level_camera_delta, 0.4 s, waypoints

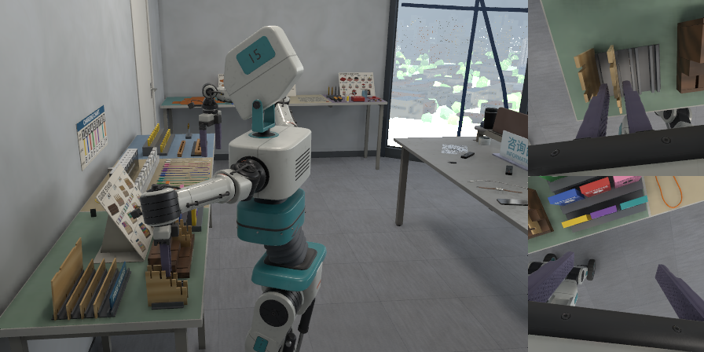R -232 541 2042, 0 100 0, 34 0 94, 128. L -312 757 1366, 0 100 0, -8 0 100, 22. Base. Camera 864, 0 31 95, 100 0 0

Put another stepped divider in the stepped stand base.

R500500500 L500506500500500500478 B500500500
